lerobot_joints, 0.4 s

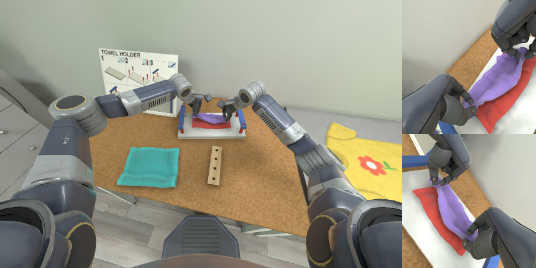R joints 32 63 -64 82 47 -77 19, 596 -129 884, -6 -2 -100, 94 33 -7, 0, tips 16 40 123, 16 56 124, 7 45 63, -10 43 56, -22 42 51. L joints 16 87 -94 65 72 -56 32, 632 23 884, -6 3 -100, -92 38 7, 0, tips 16 -37 124, 17 -53 125, 7 -45 63, -10 -43 56, -22 -42 51. Torso joints 519. Base. Head 0 52. Camera 110 0 1374, 62 0 -79, 0 -100 0
{"right_j1.pos": 31.7, "right_j2.pos": 62.7, "right_j3.pos": -64.3, "right_j4.pos": 82.0, "right_j5.pos": 46.7, "right_j6.pos": -77.0, "right_j7.pos": 18.6, "right_grip.pos": 0, "right_thumb_x.pos": 15.5, "right_thumb_y.pos": 40.0, "right_thumb_z.pos": 123.0, "right_index_x.pos": 16.2, "right_index_y.pos": 55.5, "right_index_z.pos": 124.4, "right_middle_x.pos": 6.5, "right_middle_y.pos": 44.9, "right_middle_z.pos": 62.8, "right_ring_x.pos": -10.0, "right_ring_y.pos": 42.6, "right_ring_z.pos": 56.1, "right_little_x.pos": -21.7, "right_little_y.pos": 41.9, "right_little_z.pos": 51.2, "left_j1.pos": 16.5, "left_j2.pos": 87.3, "left_j3.pos": -94.4, "left_j4.pos": 65.3, "left_j5.pos": 72.4, "left_j6.pos": -55.7, "left_j7.pos": 32.3, "left_grip.pos": 0, "left_thumb_x.pos": 16.0, "left_thumb_y.pos": -37.2, "left_thumb_z.pos": 124.0, "left_index_x.pos": 17.0, "left_index_y.pos": -52.6, "left_index_z.pos": 125.1, "left_middle_x.pos": 6.6, "left_middle_y.pos": -45.2, "left_middle_z.pos": 62.6, "left_ring_x.pos": -9.8, "left_ring_y.pos": -42.7, "left_ring_z.pos": 56.4, "left_little_x.pos": -22.1, "left_little_y.pos": -41.6, "left_little_z.pos": 51.0, "t1.pos": 519.0, "forward.pos": 0.0, "left.pos": 0.0, "turn_left.pos": 0.0, "pan.pos": 0.1, "tilt.pos": 51.6}

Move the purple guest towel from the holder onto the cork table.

{"right_j1.pos": 30.5, "right_j2.pos": 66.3, "right_j3.pos": -61.2, "right_j4.pos": 82.5, "right_j5.pos": 49.1, "right_j6.pos": -81.3, "right_j7.pos": 18.9, "right_grip.pos": 0, "right_thumb_x.pos": 15.6, "right_thumb_y.pos": 48.0, "right_thumb_z.pos": 120.0, "right_index_x.pos": 17.4, "right_index_y.pos": 47.7, "right_index_z.pos": 121.4, "right_middle_x.pos": 6.5, "right_middle_y.pos": 44.6, "right_middle_z.pos": 62.9, "right_ring_x.pos": -10.0, "right_ring_y.pos": 42.2, "right_ring_z.pos": 56.2, "right_little_x.pos": -21.4, "right_little_y.pos": 41.9, "right_little_z.pos": 51.1, "left_j1.pos": 16.6, "left_j2.pos": 90.6, "left_j3.pos": -91.8, "left_j4.pos": 65.7, "left_j5.pos": 74.9, "left_j6.pos": -59.3, "left_j7.pos": 31.1, "left_grip.pos": 0, "left_thumb_x.pos": 16.7, "left_thumb_y.pos": -46.9, "left_thumb_z.pos": 121.0, "left_index_x.pos": 18.5, "left_index_y.pos": -42.5, "left_index_z.pos": 121.1, "left_middle_x.pos": 6.6, "left_middle_y.pos": -44.7, "left_middle_z.pos": 62.8, "left_ring_x.pos": -10.7, "left_ring_y.pos": -43.6, "left_ring_z.pos": 55.5, "left_little_x.pos": -21.6, "left_little_y.pos": -41.7, "left_little_z.pos": 51.6, "t1.pos": 519.3, "forward.pos": 0.0, "left.pos": 0.1, "turn_left.pos": 0.0, "pan.pos": 0.1, "tilt.pos": 51.6}
